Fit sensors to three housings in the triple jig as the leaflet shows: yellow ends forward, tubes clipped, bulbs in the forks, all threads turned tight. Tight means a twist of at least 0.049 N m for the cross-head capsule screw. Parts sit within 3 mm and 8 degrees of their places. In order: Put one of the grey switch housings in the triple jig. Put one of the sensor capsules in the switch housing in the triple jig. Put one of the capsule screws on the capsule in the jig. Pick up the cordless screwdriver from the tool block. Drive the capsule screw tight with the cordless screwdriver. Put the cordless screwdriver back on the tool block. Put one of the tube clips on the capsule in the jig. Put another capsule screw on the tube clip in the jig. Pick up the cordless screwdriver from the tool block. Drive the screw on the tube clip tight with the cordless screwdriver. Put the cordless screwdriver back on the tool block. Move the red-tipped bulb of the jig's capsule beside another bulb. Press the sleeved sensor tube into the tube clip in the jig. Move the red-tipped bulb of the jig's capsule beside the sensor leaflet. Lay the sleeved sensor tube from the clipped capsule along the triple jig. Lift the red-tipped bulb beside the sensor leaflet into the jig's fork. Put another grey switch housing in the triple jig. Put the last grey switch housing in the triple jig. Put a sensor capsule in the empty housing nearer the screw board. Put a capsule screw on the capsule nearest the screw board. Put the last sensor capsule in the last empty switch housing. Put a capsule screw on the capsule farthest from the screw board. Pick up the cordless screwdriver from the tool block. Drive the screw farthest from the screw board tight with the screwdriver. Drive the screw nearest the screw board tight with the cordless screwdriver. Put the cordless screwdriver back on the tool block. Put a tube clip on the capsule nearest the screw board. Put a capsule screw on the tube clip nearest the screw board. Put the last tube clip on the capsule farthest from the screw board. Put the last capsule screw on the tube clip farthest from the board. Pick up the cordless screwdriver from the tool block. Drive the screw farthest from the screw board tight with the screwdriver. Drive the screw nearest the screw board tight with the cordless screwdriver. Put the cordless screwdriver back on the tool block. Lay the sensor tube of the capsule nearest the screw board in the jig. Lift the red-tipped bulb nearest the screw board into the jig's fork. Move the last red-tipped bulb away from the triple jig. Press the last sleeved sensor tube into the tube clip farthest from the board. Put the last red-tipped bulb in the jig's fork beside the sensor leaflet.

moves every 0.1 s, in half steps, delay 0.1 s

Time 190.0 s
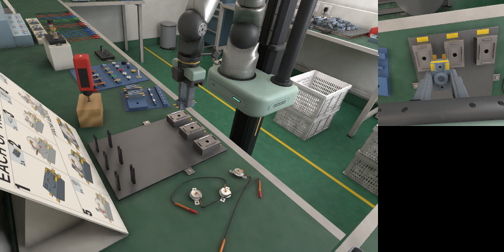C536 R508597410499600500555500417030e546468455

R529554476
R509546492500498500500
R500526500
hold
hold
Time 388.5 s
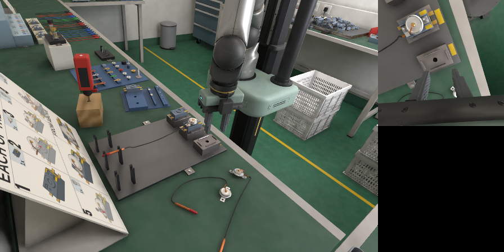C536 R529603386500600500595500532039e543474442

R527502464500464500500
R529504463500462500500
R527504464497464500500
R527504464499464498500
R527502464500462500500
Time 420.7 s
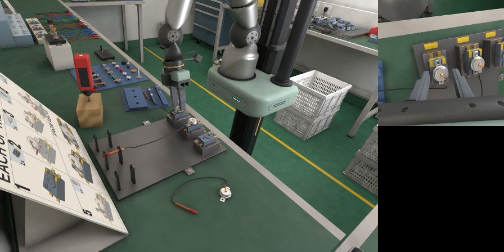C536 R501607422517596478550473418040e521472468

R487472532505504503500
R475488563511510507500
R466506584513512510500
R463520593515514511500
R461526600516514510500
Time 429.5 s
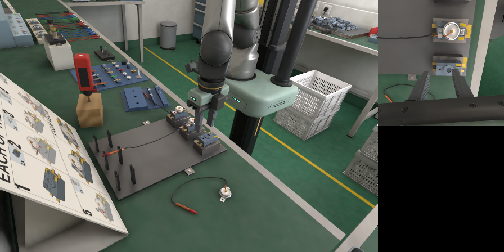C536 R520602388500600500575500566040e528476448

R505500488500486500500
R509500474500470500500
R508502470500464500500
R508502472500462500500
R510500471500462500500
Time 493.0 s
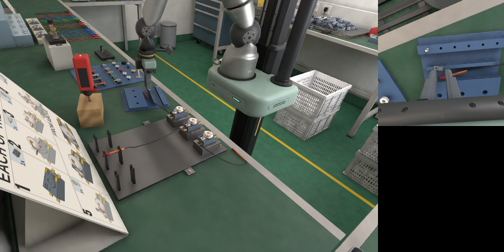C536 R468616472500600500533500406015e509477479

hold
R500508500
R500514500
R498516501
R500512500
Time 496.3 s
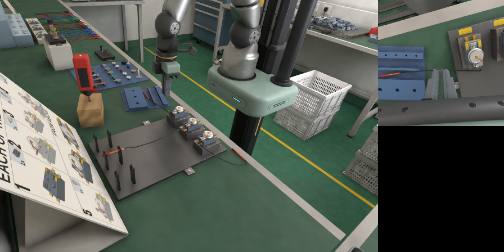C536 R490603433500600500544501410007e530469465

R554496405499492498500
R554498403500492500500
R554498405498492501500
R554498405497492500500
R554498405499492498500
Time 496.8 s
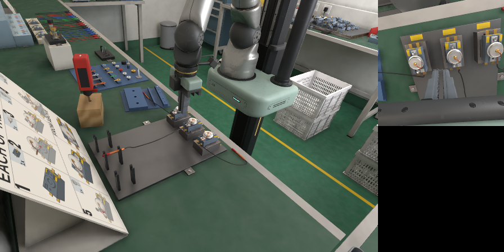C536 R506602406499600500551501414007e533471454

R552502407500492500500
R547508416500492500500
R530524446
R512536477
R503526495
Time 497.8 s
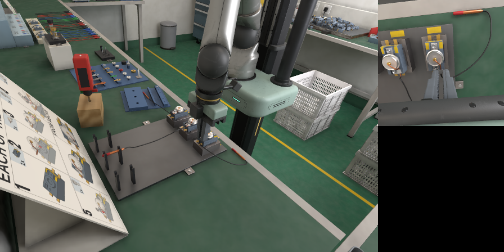C536 R519608383500600500557500418007e534479439

R501508502
R500508500
R501506502
hold
R501500502
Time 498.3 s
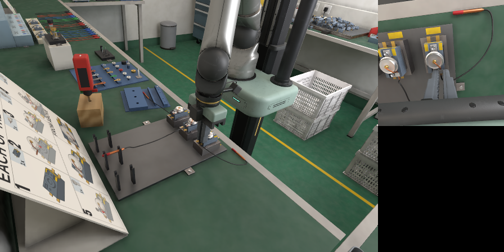C536 R520610384500600500555500417007e534479437

hold
hold
R500500500500500500506
hold
R500498500
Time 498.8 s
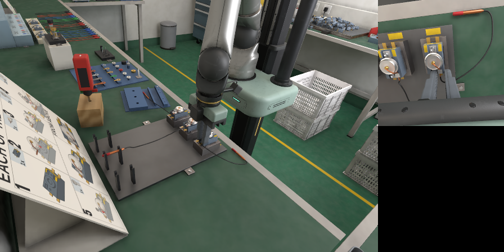C536 R520610384500600500555500417013e534479437

R500482500
R497466505
R486466533500502500500
R472474563500504500500
R463486583500506500500
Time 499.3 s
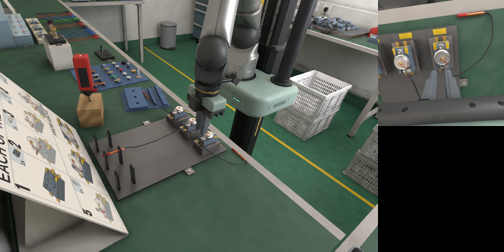C536 R517603389500600500554500416013e535476443

R459496591500508500500
R456500594500508500500
R457500596502506499503
R459500594502506499500
R458500593501508502500
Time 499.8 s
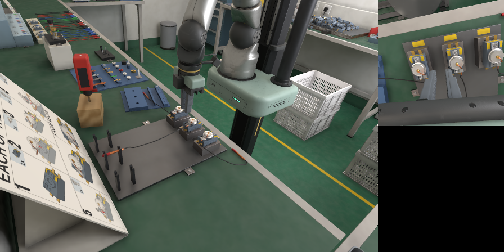C536 R506602414500600500549500413016e534470457

R456500594501508502500
R456500594500506500500
R457500596500506500500
R459500594500506500500
R458502593502508499500
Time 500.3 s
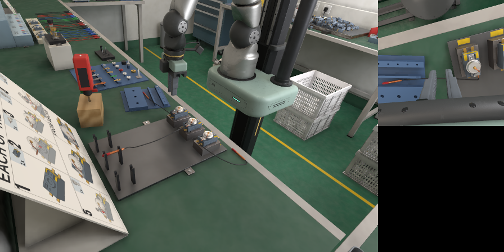C536 R493602440500600499543499410016e534468469

R456500594503508500500
R458500593501506502500
R459500594500506500500
R458504593500508500500
R459514589501506502500
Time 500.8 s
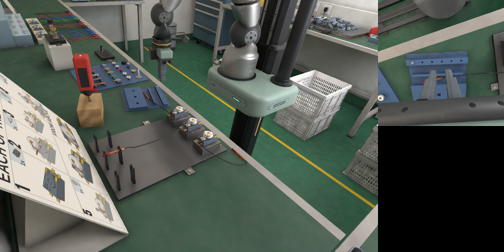C536 R481602466500600499537499407016e530468477

R468538571501504502500
R477560548500504500500
R488560523
R496546508
R501524502
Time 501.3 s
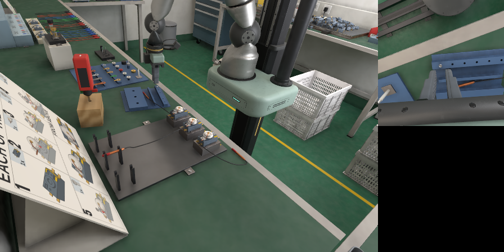C536 R475615480500600499533499406016e515474482

hold
hold
hold
R500512500
R500522500
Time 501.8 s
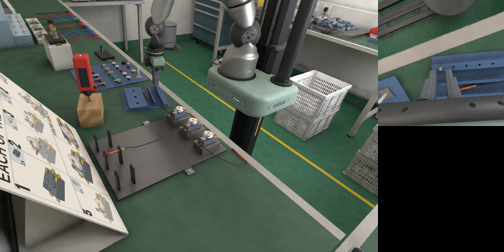C536 R475617480500600500533500406016e512475482

R499518498
hold
hold
R500500500500500500494
hold
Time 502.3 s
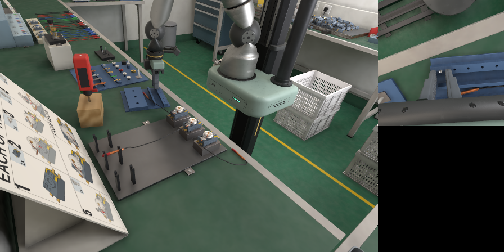C536 R475620480500600500533500406016e509477482

R500500500500500500497
hold
R500500500500500500497
hold
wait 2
R500484500
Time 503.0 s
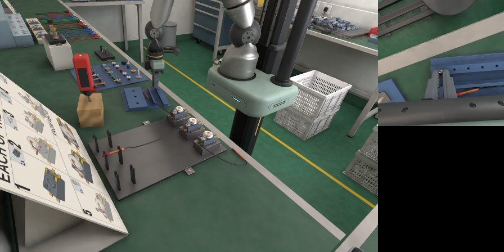C536 R475620480500600500533500406006e509477482

R500464500
R502440499
R505426491
R518436462500498500500
R530458430502494499500
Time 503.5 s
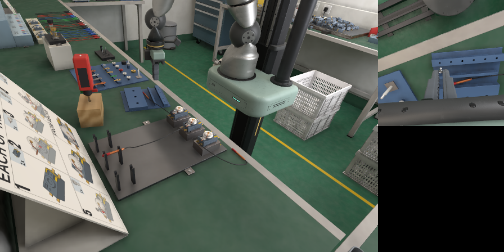C536 R475608479500600499533500406006e521471482

R539480413502492499500
R543492404500492500500
R544498403500492500500
R543498404500492500500
R543498404497492500500
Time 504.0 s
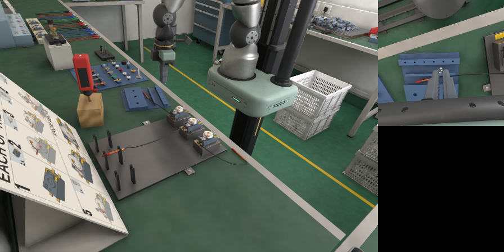C536 R486602456500600501540501408006e532467475

R543498404497492500500
R543498404500492500500
R543496404500492500500
R544496403499492498500
R543498404499492498500
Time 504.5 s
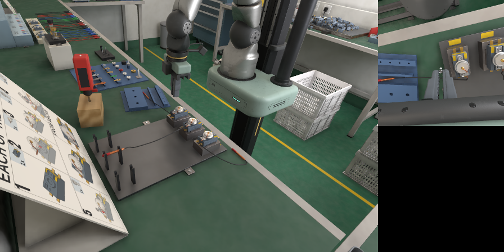C536 R498601430499600500547501411006e535468466

R543498404499492498500e493512464
R543498404500492500500
R543498404500492500500
R543498404499492498500
R541504409497492500500
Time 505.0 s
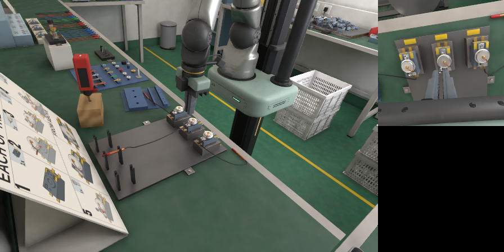C536 R511600403500600501553501415006e535471454

R537512417498492501500
R525526445
R510534478
R502524496
hold
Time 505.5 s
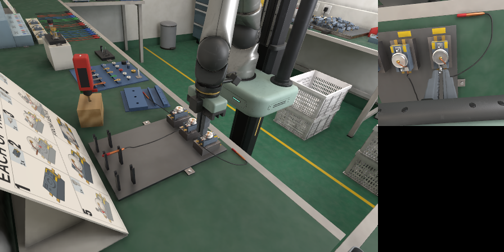C536 R519605386500600500557500418006e534477441

hold
hold
R498504501
R498510501
hold
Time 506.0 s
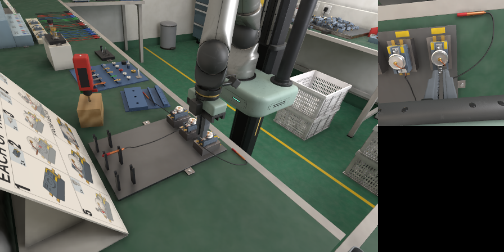C536 R519606385500600500557500418006e534477441

R503506500
R503508500
R500510500
hold
hold
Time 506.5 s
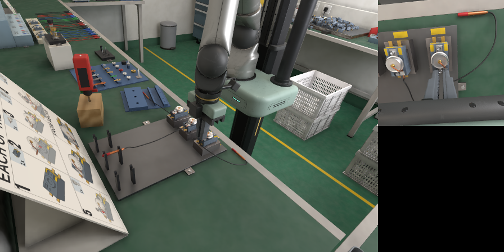C536 R519609386500600500557500418006e533478439

hold
hold
R500500500500500500509
hold
hold
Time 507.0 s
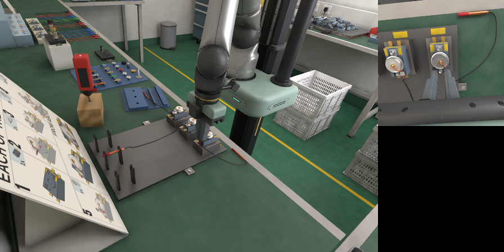C536 R519609386500600500557500418015e533478439

hold
R500496500
R500478500
R494458502500498500500
R471442509500488500500
R442438515500480500500
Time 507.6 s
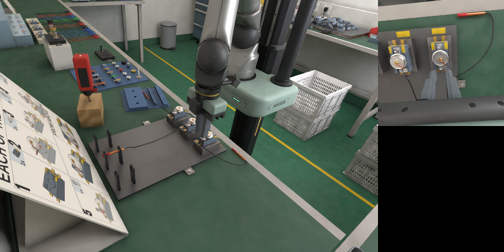C536 R518604386500600500558500418015e534476442

R419446521500472500500
R408456524502466499500
R402462527502466499500
R401462525500466500540
R401460525500464500540
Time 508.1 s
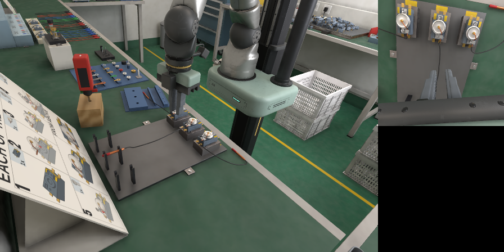C536 R496590391500600500577500437015e529473453

R402460527500464500529
R402462527500464500500
R402462527501464502500
R401462528501466502500
R404460531500466500500
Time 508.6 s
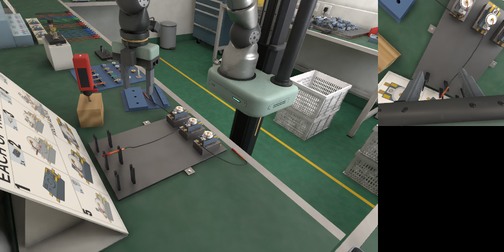C536 R469579398500600500594500467062e519476459

R407460539500464500500
R409462544498464501500
R412462550498466501500
R417462556501466502500
R419462560501466502500
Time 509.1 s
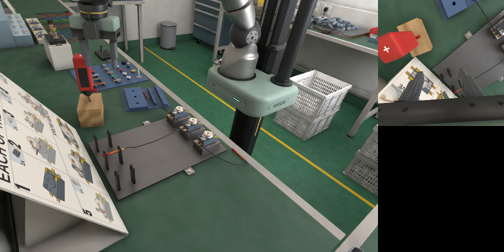C536 R443568410500600499600500500062e509480465

R427468556500470500500
R447488542500478500500
R470506523500486500500
R488508510
hold
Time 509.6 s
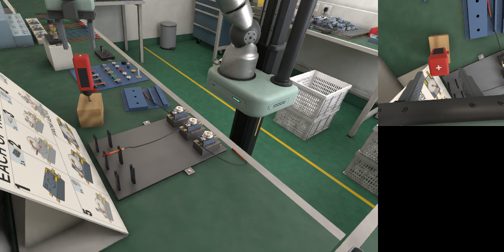C536 R426562422501600500597499524062e501485470

hold
hold
R500522500
R498546501
R497562503500498500500e483514504
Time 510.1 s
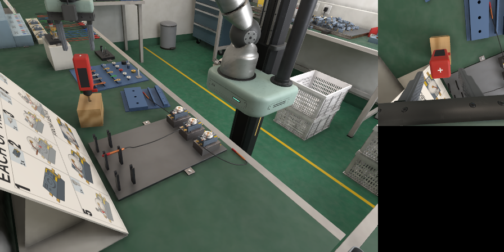C536 R426564423500600500597500525062e500485470

R497568503e481516505
R500564503e483516501
R500556500
R500546500
R500540500
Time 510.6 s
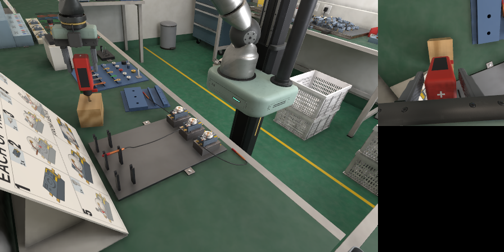C536 R425581423500600500597500526062e495490470

R498522501
R500508500
hold
hold
R500500500500500500460
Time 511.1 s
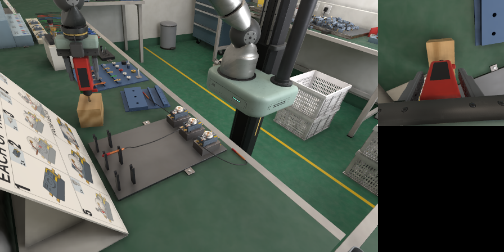C536 R425587423500600500597500526062e494491469

R500500500500500500460
R500500500500500500460
hold
hold
hold
R500476500
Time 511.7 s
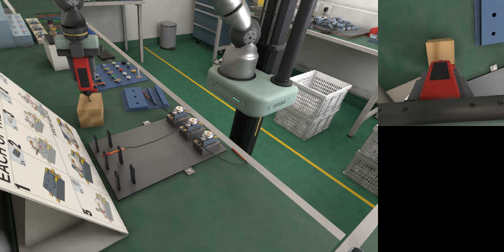C536 R425587423500600500597500526042e494491469

R500448500
R500424500
R500412500
R507410496
R522418492500502500500
